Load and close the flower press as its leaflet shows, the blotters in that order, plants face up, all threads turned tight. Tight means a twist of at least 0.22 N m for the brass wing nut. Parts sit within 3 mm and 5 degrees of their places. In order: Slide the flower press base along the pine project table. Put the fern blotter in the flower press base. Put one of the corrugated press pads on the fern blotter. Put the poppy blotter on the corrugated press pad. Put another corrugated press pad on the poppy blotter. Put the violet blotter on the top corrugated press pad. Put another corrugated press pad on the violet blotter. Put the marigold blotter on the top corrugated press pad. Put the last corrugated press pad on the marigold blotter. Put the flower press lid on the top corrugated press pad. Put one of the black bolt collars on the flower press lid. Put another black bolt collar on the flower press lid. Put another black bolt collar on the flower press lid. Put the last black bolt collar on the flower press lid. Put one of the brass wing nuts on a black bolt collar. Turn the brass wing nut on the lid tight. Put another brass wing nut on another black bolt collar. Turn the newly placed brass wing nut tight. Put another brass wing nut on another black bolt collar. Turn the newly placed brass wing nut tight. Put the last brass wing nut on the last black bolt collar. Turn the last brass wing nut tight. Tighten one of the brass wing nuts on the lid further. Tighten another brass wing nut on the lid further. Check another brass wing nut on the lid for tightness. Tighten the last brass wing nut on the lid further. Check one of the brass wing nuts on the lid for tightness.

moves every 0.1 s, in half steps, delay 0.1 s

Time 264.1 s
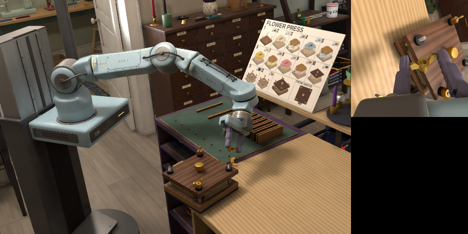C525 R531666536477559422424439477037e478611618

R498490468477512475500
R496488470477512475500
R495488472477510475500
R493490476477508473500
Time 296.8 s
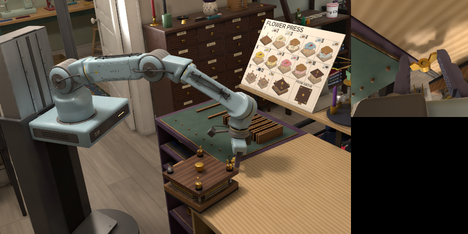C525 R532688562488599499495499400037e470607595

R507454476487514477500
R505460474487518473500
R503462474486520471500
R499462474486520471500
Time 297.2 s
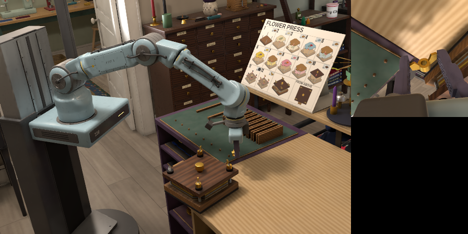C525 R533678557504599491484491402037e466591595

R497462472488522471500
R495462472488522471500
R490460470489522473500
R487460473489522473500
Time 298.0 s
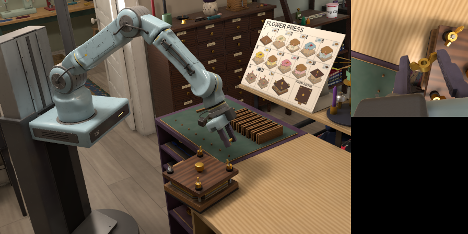C525 R529661545537587466448489415037e456569600

R466458470487522473500
R462460470487522473500
R458460470485522473500
R452458470483520473500
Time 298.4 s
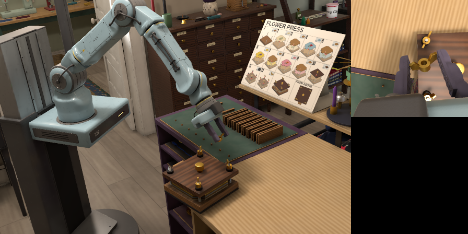C525 R522652538547574451433494426037e452561605

R448458473483520475500
R444464473481520475500
R439474475481518473500
R435496479479516473500
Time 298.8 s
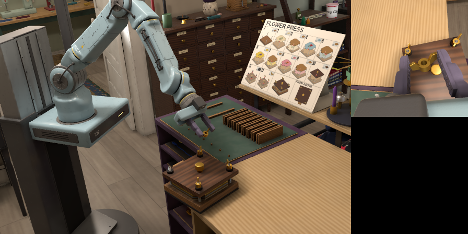C525 R511643532551556435422500438037e450556611

R431516484477516475500
R427540492475514477500e542548502
R426556498475510479500e562574505
R432568506475506481500e566592492
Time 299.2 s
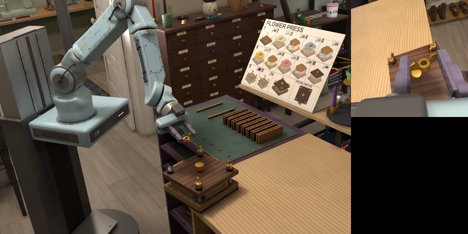C525 R495646528551535421415506447037e454560611

R438574507475504485500
R454566506481504491500
R478546505492502494500
R492526504
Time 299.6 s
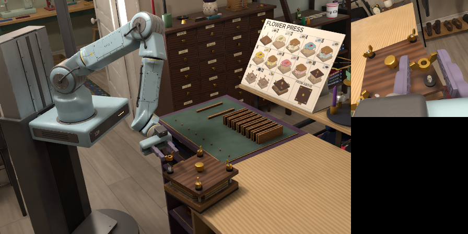C525 R482661529551516415414507450037e466580608

hold
hold
hold
hold
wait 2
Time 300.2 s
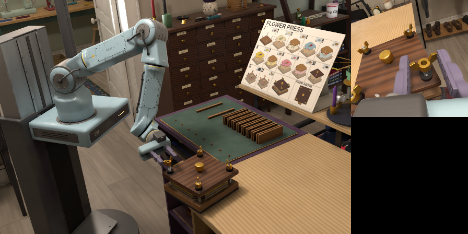C525 R481664530551514415414508450037e467583607

R502504500498500500500
R502508500
R502508500500502502500
R500506500
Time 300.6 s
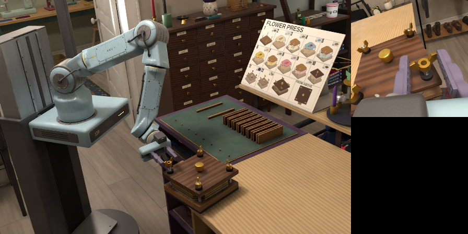C525 R481665530550514415414507450037e468585607

R500502500500500500500
hold
R498500500
hold
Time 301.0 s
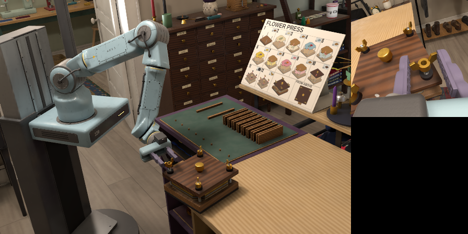C525 R482666530550514415413507450037e468585607

R500500500
hold
R502502500
hold
R500504500
hold
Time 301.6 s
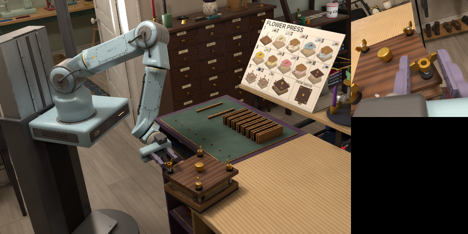C525 R482666530550514415413507450037e468586607

R500502500
R500502500
R500504500
R500508500
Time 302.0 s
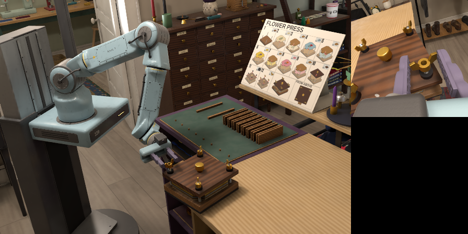C525 R482666530550514415413507450037e468586607

R500510500
R500510500
hold
R500500500500500500504
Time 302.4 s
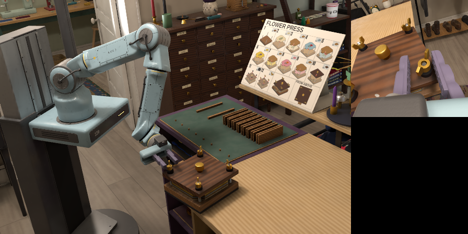C525 R481668530550514415413507450028e469588607

hold
hold
hold
hold
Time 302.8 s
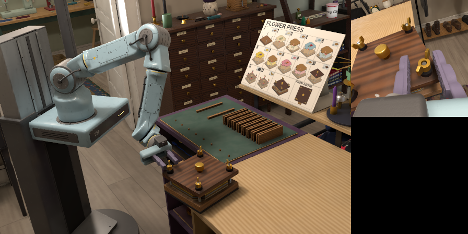C525 R481668530550514415413507450032e469588607

hold
hold
hold
hold
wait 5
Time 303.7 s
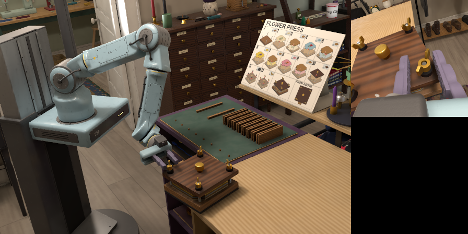C525 R481668530550514415413507450032e469588607

hold
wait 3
R500500500500500500520
hold
hold
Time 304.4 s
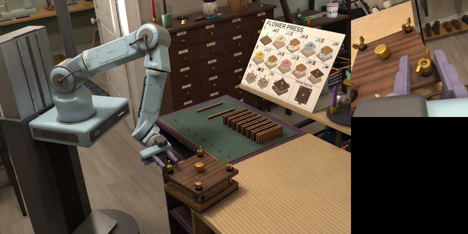C525 R481668530550514415413507450038e469588607

hold
hold
hold
R506500504
R510500505502500500500
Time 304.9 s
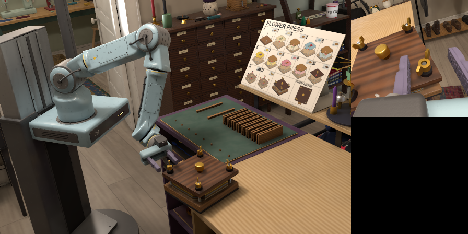C525 R482668530550514415413507450052e469588607

R508500506510500505500
R502502502519500513500
R498504500531498520500e452426467
R498504500543498526500e423402442
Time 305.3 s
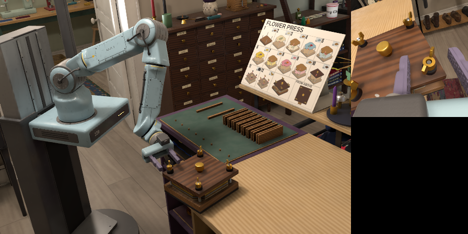C525 R483669531549526417413506451052e467583607

R496500500548498528500e411402439
R500502504546494528500e415422446
R500502502544492528500e421442452
R496502502544490528500e432456458
